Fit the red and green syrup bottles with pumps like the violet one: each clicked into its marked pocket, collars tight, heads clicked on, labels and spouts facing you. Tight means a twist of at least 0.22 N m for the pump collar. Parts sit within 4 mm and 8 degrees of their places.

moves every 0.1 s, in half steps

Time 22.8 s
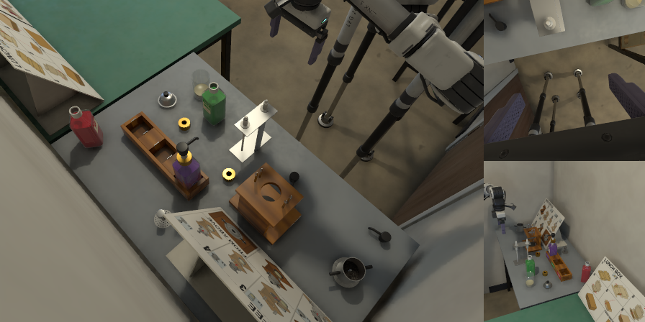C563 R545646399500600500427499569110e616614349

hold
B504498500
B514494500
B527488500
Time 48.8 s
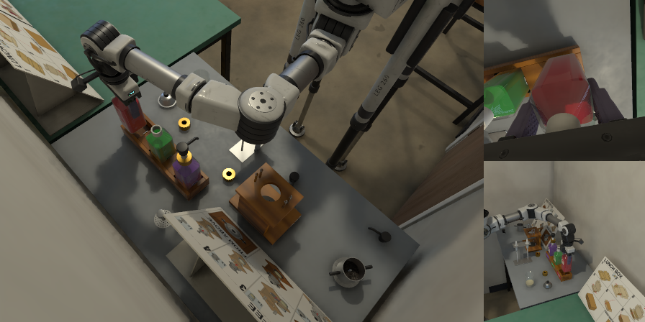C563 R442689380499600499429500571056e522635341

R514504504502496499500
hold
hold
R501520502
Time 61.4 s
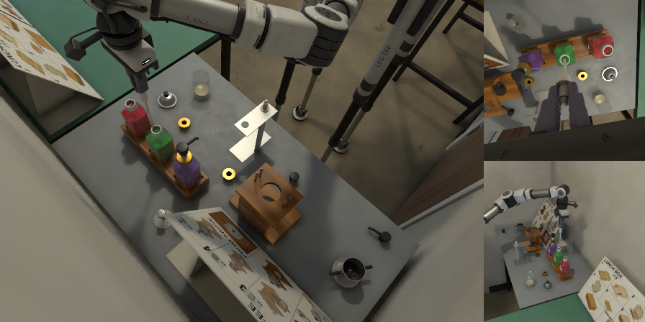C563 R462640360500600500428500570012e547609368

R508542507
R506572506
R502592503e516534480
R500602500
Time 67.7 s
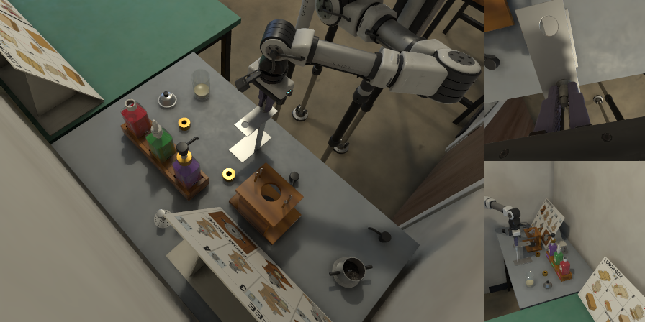C563 R533683381500600500428500569012e621628365

R500474500
R499444498
R499418498
R500404500
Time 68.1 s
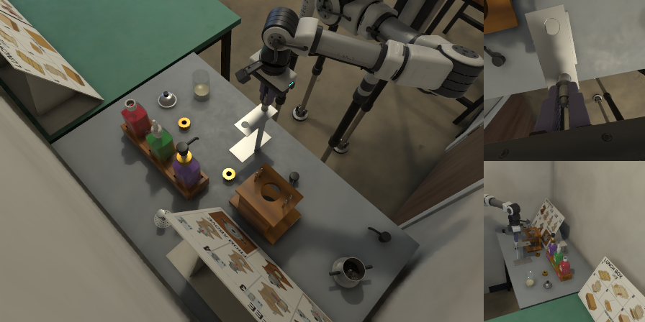C563 R533673381500600500428500569012e621624366

R500396500e492448514
R500396500e493446516
R499396498
R497398499
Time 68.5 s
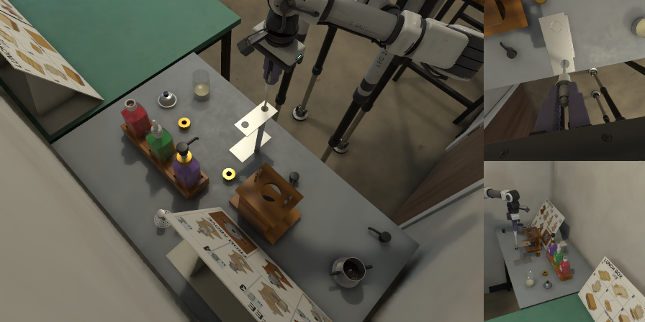C563 R533651381500600500428500569012e620613369

R487412498
R469432499
R433458499e432456493
R401478499e404454488
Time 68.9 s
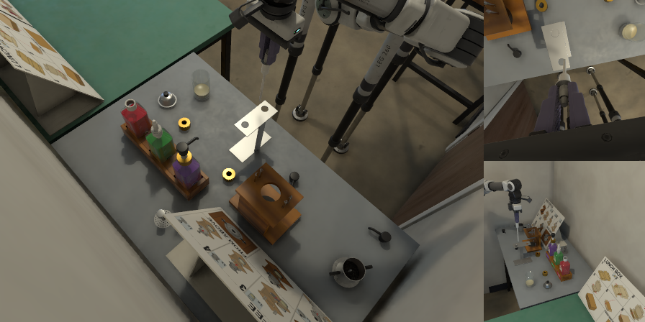C563 R526637381500600500428500570012e611605369

R377492498e380474478
R366500498e365502468
R364506499e363508476
R364508499
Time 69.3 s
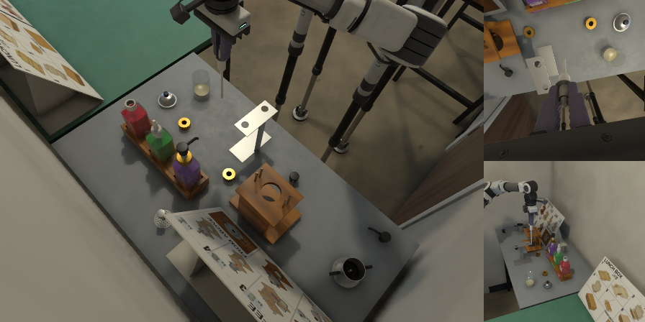C563 R500636380501600501428500570012e584602364

R364508499
R364508499
R363510497
R363512497
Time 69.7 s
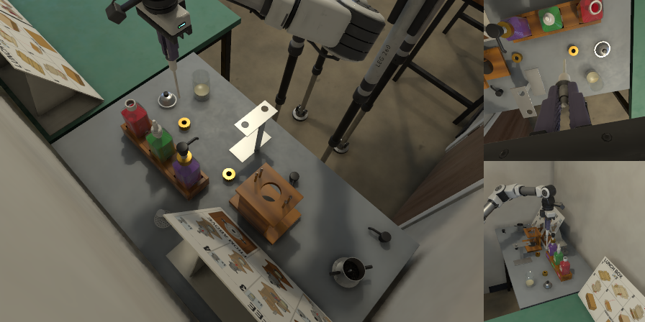C563 R472637380501600501428500570012e558603367

R366514498
R373516498497500502500
R398516498
R430512498
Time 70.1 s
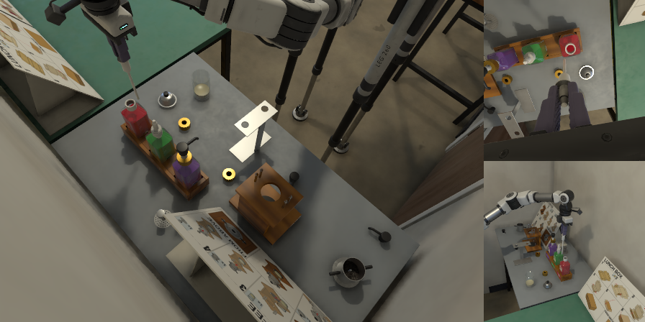C563 R447640380501600501428500570012e533606377

R464508497
hold
hold
hold
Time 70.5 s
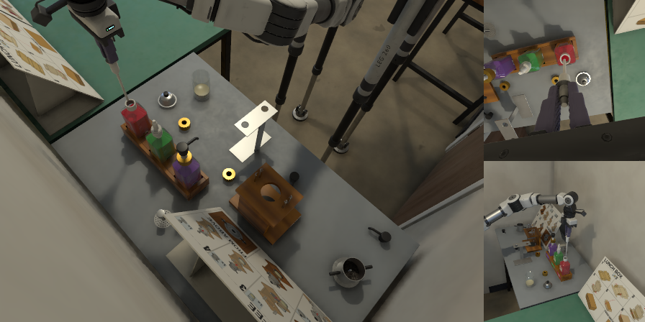C563 R443641380500600500428500570012e529608379

R502522503
R504548507
R505576504
R503594501
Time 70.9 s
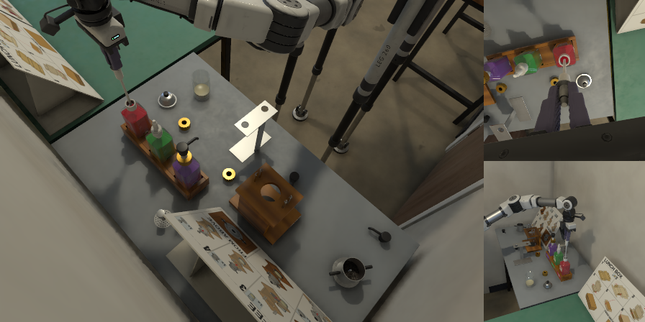C563 R443649381500600500428501569012e531611376

R500602500
R500598500
R501582502
R501566502501500502500e507524487
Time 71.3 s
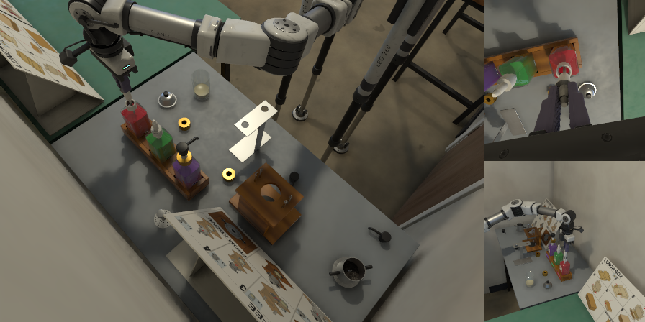C563 R443669381501600500428501569012e532620371

R500552500
R500546500
R500542500
R501536502
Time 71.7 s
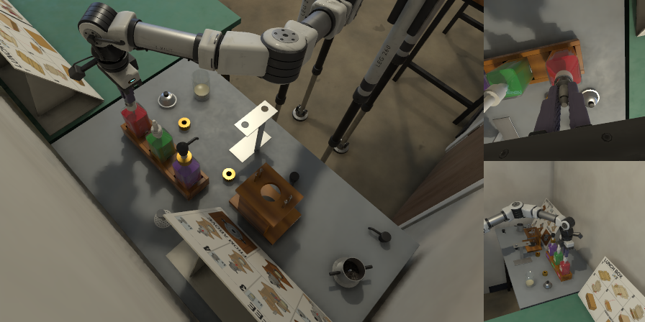C563 R443679380500600500428500569012e533624370

R501520502
hold
hold
R500508500499500498520
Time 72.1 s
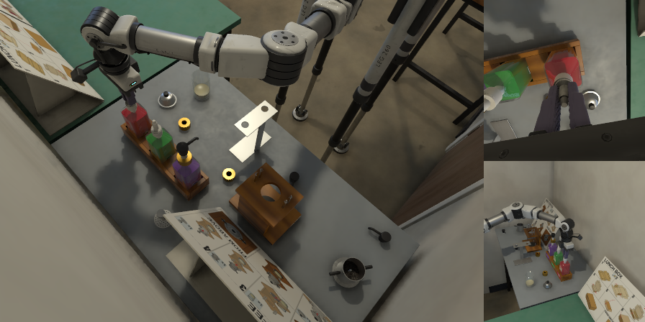C563 R443681381500600500428500569012e533625369

hold
hold
R500508500
hold
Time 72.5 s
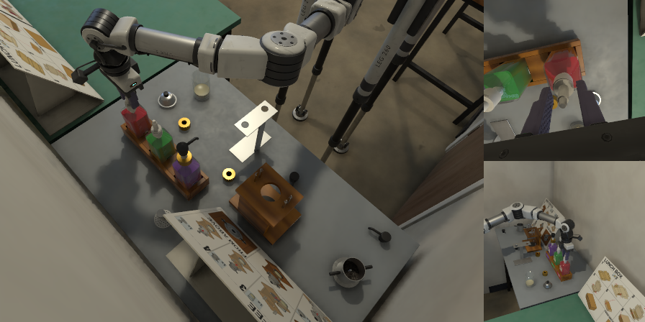C563 R443682381500600500428500569032e533625369

hold
hold
hold
hold
R500476500
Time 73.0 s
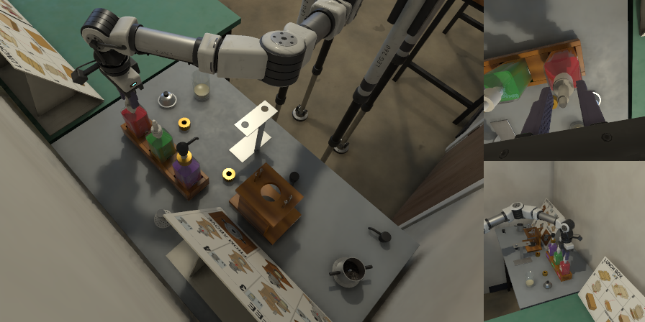C563 R443682381500600500428500569032e533625369

R500454500
R502446503501494502500
R508456509500484500526
R519478521500464500500
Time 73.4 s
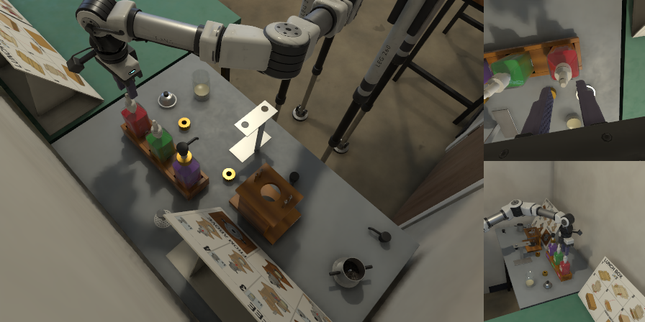C563 R445672382500600500423500563032e533620370

R529498532500446500500
R538518536500432500500
R542530534502424499500
R543540528503418501500
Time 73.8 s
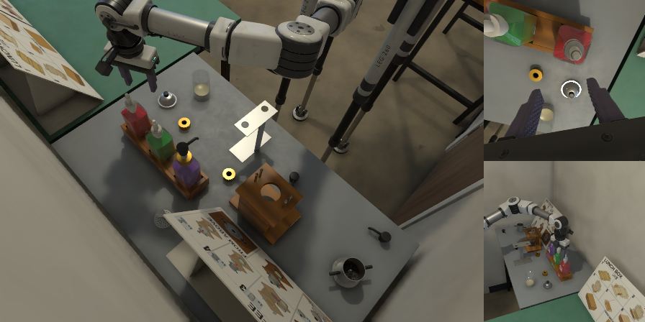C563 R452676389500600500402500519058e539617368

R544542521501418502500
R542546513500418500500
R541548507500418500500e527514483
R540552503502418499500e528522480
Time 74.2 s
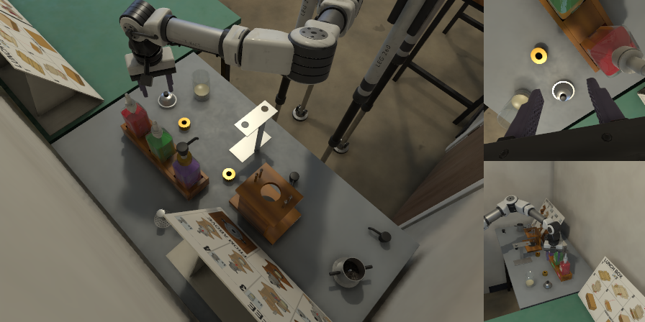C563 R461686392500600500408500461058e545617365

R538554499500420500500
R538556495500420500500
R537558493500420500500
R538562490500422500500
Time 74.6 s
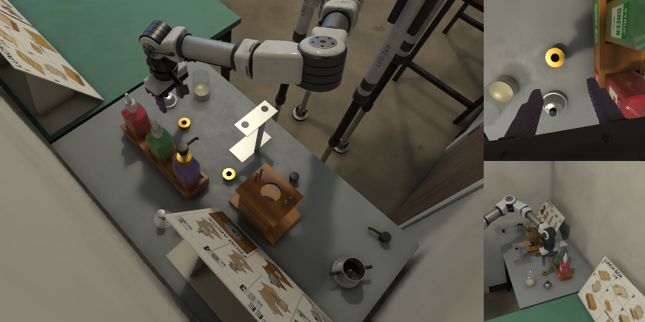C563 R468697390500600500443500418058e551619362

R536564491500428500500
R532554491501444502500
R524542493501464502500
R514522497500484500500
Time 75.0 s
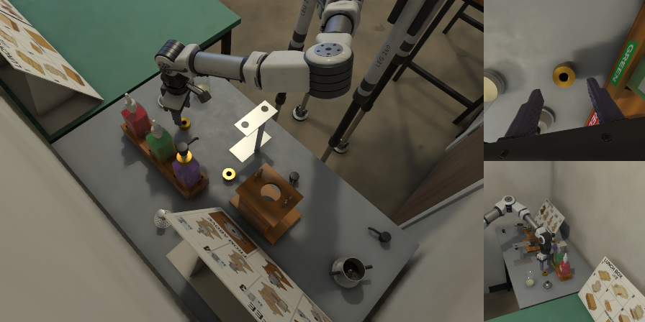C563 R474708389500600500475500403058e555622360

R504508500
hold
hold
R498518501
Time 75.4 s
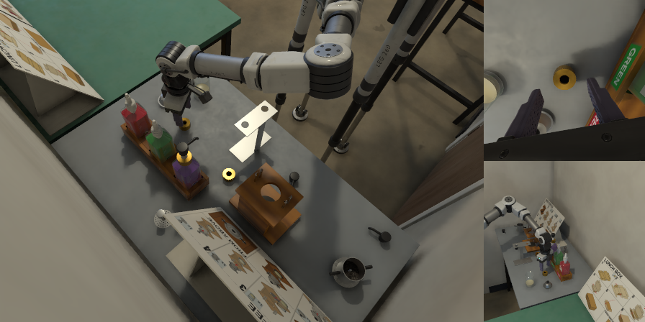C563 R475708389500600500476500403058e555622360

R498538501
R498552501
R498554501
R498544501
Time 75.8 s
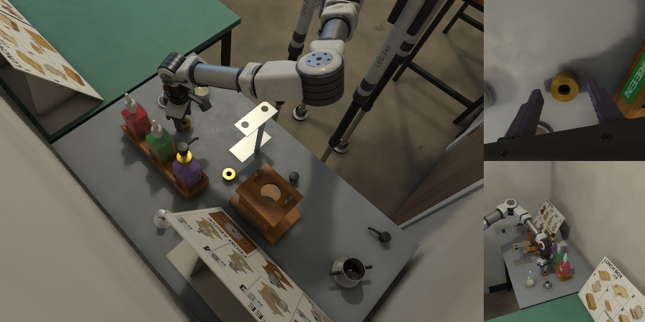C563 R474719389500600500476500403058e553627359

R500532500
R500516500
hold
hold
R500500500500500500460
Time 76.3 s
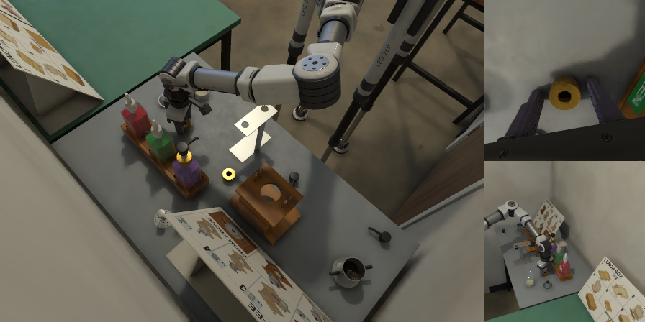C563 R474722389500600500476500403058e552629359

R500500500500500500460
R500500500500500500460
hold
R500500500500500500460
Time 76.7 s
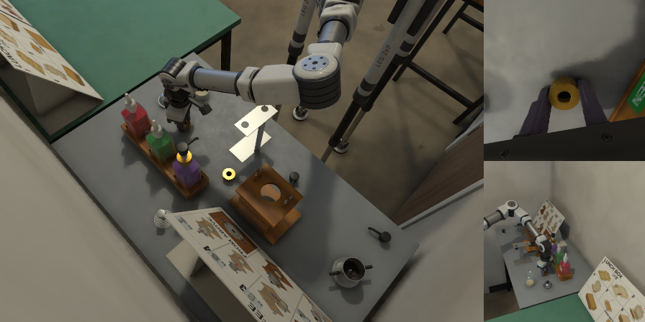C563 R474722389500600500476500403034e552629359

R500500500500500500465
hold
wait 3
R500476500
R500450500
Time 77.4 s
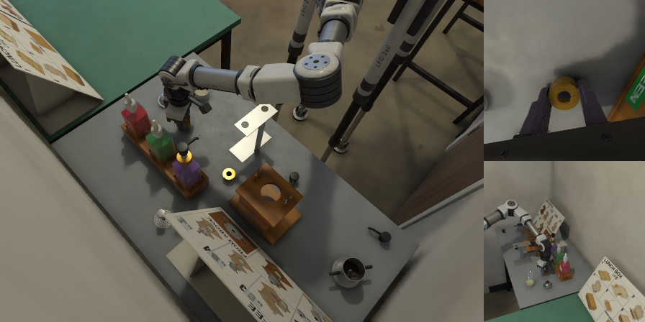C563 R474719389500600500476500403034e552628359

R499432498500498500500
R498428497500490500500
R495428491500470500500
R492430486500446500500
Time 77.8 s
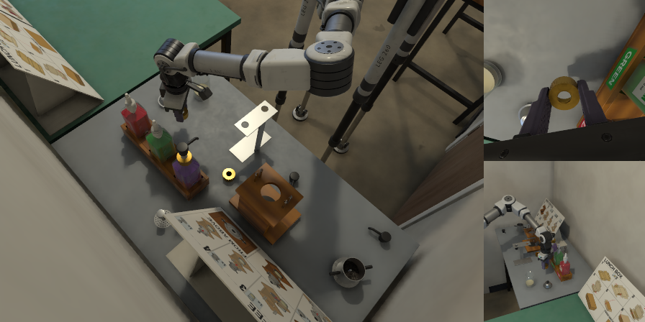C563 R474704388500600500490500401034e555620360

R488434484500428500500e508486502
R487440482500418500500e505492502
R486446480500414500500e503504498
R486448478500414500500e501496502
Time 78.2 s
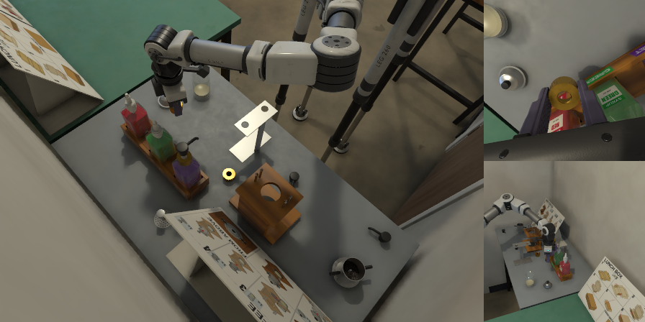C563 R471692384500600500546500411034e557618361

R486450478500414500500e499494503
R487450477499414498500e497496502
R486450478497414499500e495494503
R485452477498414501500e494500501
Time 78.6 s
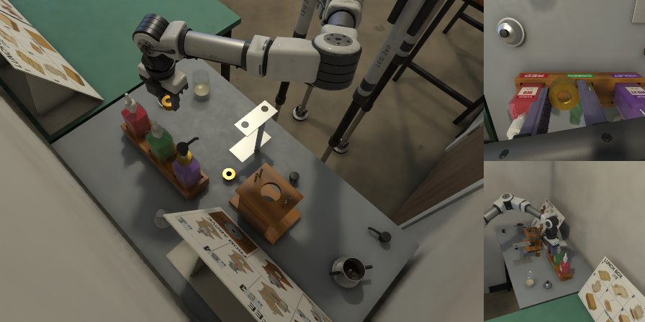C563 R468681380500600500589500455034e556617361

R486452476498414501500e496492505
R486456476500414500500e493498504
R486458476500414500500e490500503
R487460473500412500500e491492505
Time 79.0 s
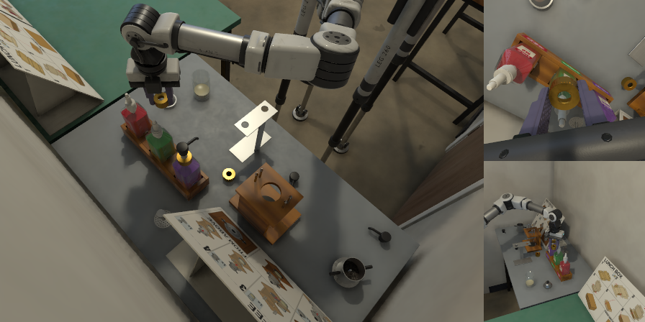C563 R465672374500600500599500515034e555616362

R490464469498412501500
R489470467498414501500e492490507
R490478462500416500500e491506500
R492488457500420500500e491506500
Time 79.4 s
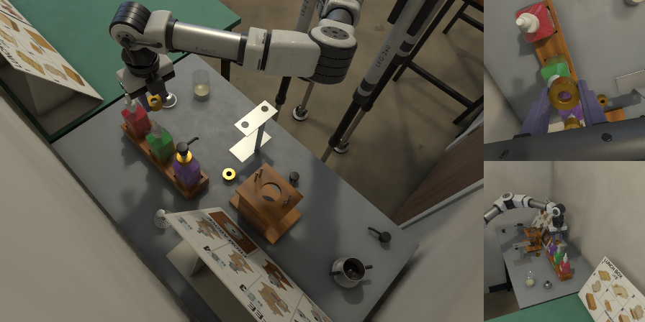C563 R464666367500600500572499569034e553615363

R494496457498436501500
R497504465498456501500
R497504479500478500500
hold
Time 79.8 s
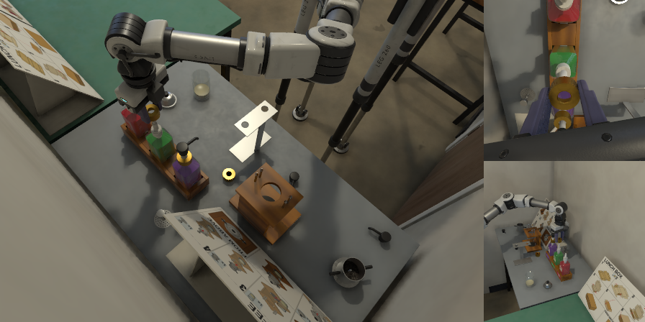C563 R463667361500600500551500586034e552615363

R499500498
hold
R500500500500498500500
R502506499500486500500
R501514497500474500500
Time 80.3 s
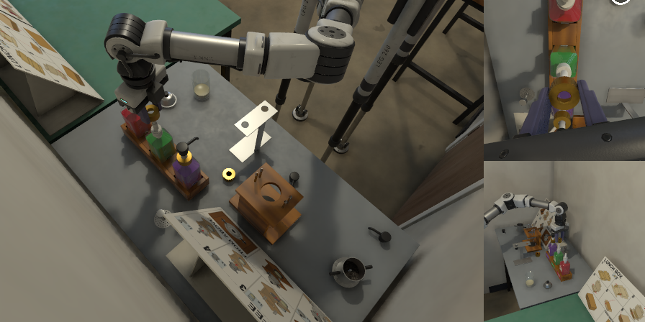C563 R463667361500600500548500588034e552615363

R501524497500472500500
R499532498500476500500
R499544498
R500552500
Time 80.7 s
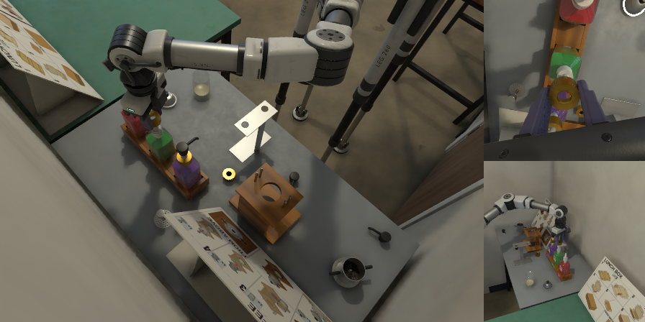C563 R463673360500600500533500594034e552616363

R502550499
R500538500
R500528500
R500524500
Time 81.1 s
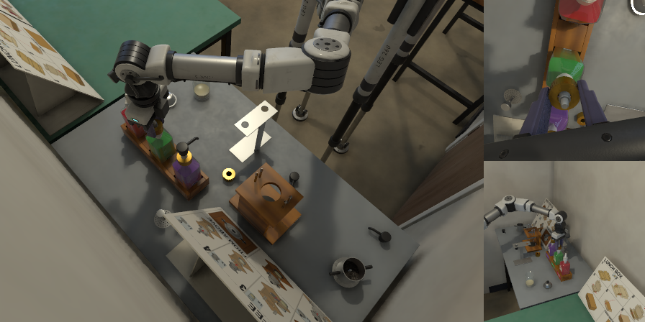C563 R463682360500600500533500594034e552620361

R502514499
R502506499500498500500
hold
hold
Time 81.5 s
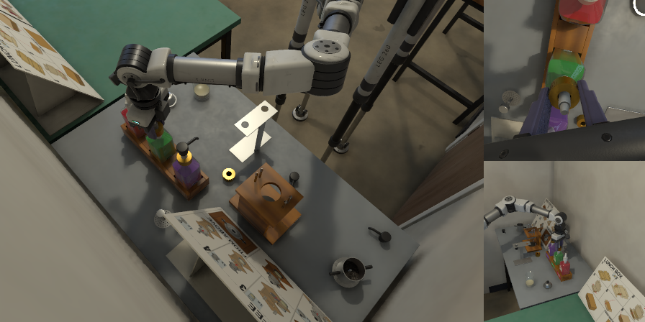C563 R463684360500600500532500595034e553621361

R500504500500546500500
R500504500499592498500
R500504500499616498500
R502504499500618500500
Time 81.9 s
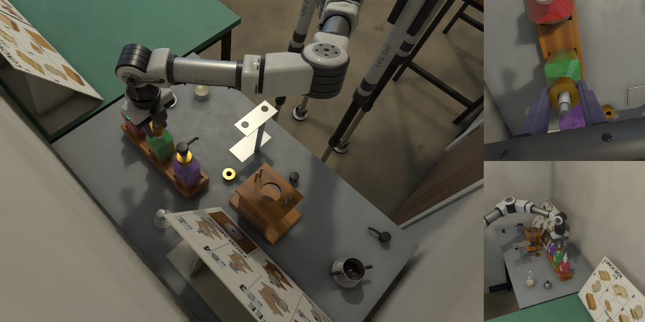C563 R463684360500600500574500567034e553623360

R502504499500618500500
R502504499499618498500
R500506500499618498500
R500506500499618498500
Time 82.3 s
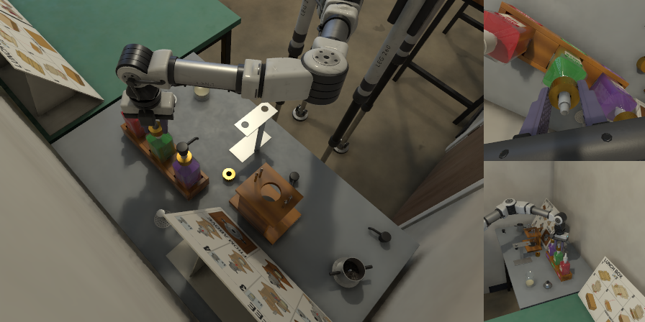C563 R463684360500600500600500490034e553626359

R502506499499618498500
R502506499499618498500e500522496
R502506499499618498500
R502506499499618498500
